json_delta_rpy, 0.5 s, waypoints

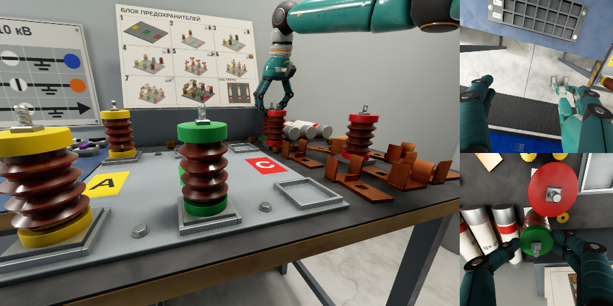R 646 -433 109, 20 -5 -98, 18 98 -1, 44, tips 0 -32 145, 12 29 146, -12 29 146. L 478 405 298, 0 0 -100, 0 -100 0, 126, tips 0 75 145, 12 -74 147, -12 -74 147. Base. Camera 180 -43 143, 85 -44 -29, -46 -89 0

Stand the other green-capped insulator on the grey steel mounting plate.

{"right": {"position": {"x": 6.3, "y": 38.4, "z": 38.4}, "rotation": {"roll": -0.6, "pitch": 0.0, "yaw": 1.5}, "grip": 0.22, "thumb": {"thumb_x": 0.0, "thumb_y": 32.9, "thumb_z": -12.8}, "index": {"index_x": 0.0, "index_y": -26.0, "index_z": -8.0}, "middle": {"middle_x": 0.0, "middle_y": -24.9, "middle_z": -8.0}}, "left": {"position": {"x": -0.1, "y": 0.2, "z": 0.0}}, "base": {"forward": 0.2, "left": -0.1, "turn_left": 0.0}}
